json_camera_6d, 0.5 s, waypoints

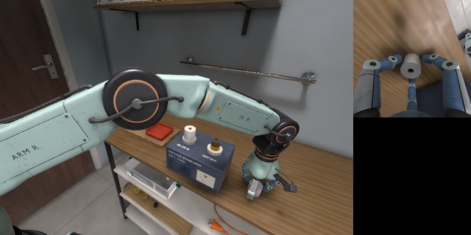R 263 235 532, 5 85 52, -99 -4 16, 50, tips 0 -33 146, 28 17 146, -29 16 146. Base. Camera 486, 2 -87 -50
{"arm": {"position": [0.263, 0.235, 0.532], "rotation": [-0.159, 0.525, -0.836, -0.986, -0.039, 0.162], "gripper": 0.050, "thumb": [0.000, -0.033, 0.146], "index": [0.028, 0.017, 0.146], "middle": [-0.029, 0.016, 0.146]}, "base": [0.000, 0.000, 0.000]}

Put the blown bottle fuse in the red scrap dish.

{"arm": {"position": [0.262, 0.204, 0.515], "rotation": [-0.159, 0.525, -0.836, -0.986, -0.039, 0.162], "gripper": 0.045, "thumb": [0.000, -0.029, 0.146], "index": [0.026, 0.015, 0.147], "middle": [-0.026, 0.015, 0.146]}, "base": [0.000, 0.000, 0.000]}
